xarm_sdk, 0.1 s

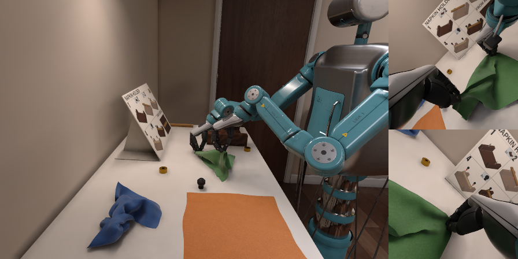R 584 -133 16, -2 0 -100, 100 0 -2, 0, tips 13 41 124, 21 46 124, 4 51 126. L 504 54 105, 0 0 -100, -100 8 0, 0, tips 14 -37 125, 19 -51 126, 3 -48 125. Base. Camera 605 895 436, 0 -95 -30, -100 -2 4
right.set_servo_cartesian([584.0, -133.5, 15.9, -178.6, 0.0, 90.0])
right.set_gripper_position(0)
right.move_thumb(12.8, 41.0, 124.5)
right.move_index(20.7, 46.2, 124.3)
right.move_middle(3.5, 50.7, 126.2)
left.set_servo_cartesian([504.0, 54.4, 104.9, 179.9, 0.1, -94.4])
left.set_gripper_position(0)
left.move_thumb(13.9, -37.3, 124.6)
left.move_index(18.5, -51.0, 125.6)
left.move_middle(3.3, -47.9, 124.6)
base.move(0.0, 0.0, 0.0)

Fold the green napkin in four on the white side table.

right.set_servo_cartesian([583.6, -133.9, 13.1, -178.5, 0.0, 90.1])
right.move_thumb(17.1, 59.7, 117.6)
right.move_index(19.6, 37.4, 120.7)
right.move_middle(4.5, 42.5, 122.0)
left.set_servo_cartesian([504.2, 54.5, 104.7, 179.9, 0.1, -94.4])
left.move_thumb(16.9, -56.7, 117.5)
left.move_index(19.3, -37.1, 119.8)
left.move_middle(4.1, -43.7, 122.6)
